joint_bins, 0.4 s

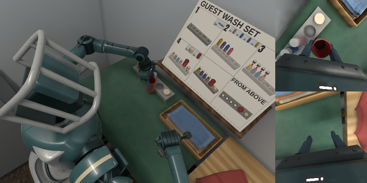R joints 112 78 -108 140 -92 84 -119, 328 -274 122, 17 0 -99, 0 -100 0, 64. L joints 85 33 -83 90 86 -74 -3, 536 77 104, 18 -29 -94, -87 -50 -1, 52. Torso joints 278. Base. Camera 41 -383 939, 38 45 -81, 79 -61 4

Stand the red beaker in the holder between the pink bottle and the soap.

128 128 128 128 128 128 128 149 128 109 130 93 130 127 111 112 128 128 128 128
